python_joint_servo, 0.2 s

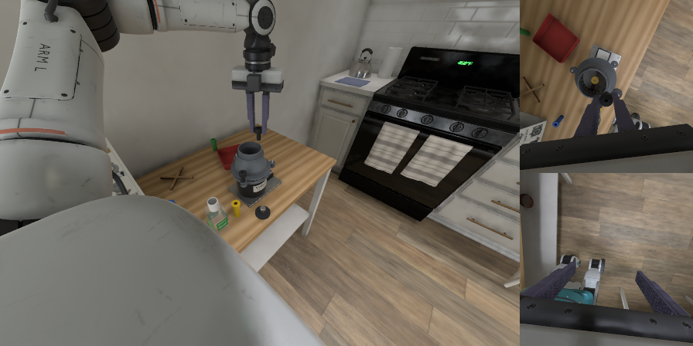R joints 139 52 -103 121 -51 97 -111, 314 -202 355, 0 0 -100, 0 -100 0, 128. L joints -34 130 32 83 123 -85 45, 478 411 304, 0 0 -100, 50 -86 0, 26. Torso joints 368. Base. Head 45 42. Camera 131 59 563, 53 52 -67, 71 -71 0
right.servo_j([2.423, 0.904, -1.799, 2.120, -0.896, 1.692, -1.945])
right.gripper.move(0.128)
left.servo_j([-0.598, 2.272, 0.565, 1.454, 2.147, -1.491, 0.784])
left.gripper.move(0.026)
torso.move(0.368)
base.move(0.000, 0.000, 0.000)
head.move(0.783, 0.732)

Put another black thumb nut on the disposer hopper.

right.servo_j([2.426, 0.905, -1.798, 2.124, -0.894, 1.692, -1.942])
left.servo_j([-0.592, 2.268, 0.564, 1.460, 2.145, -1.492, 0.787])
left.gripper.move(0.000)
base.move(0.044, 0.000, 0.002)
